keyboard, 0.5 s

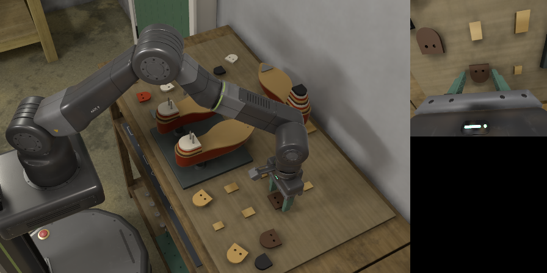R 204 1028 674, 0 100 0, -40 0 92, 60. Base. Camera 1919, 0 76 66, 100 0 0

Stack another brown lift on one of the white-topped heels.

> a2 f8 w1 x25
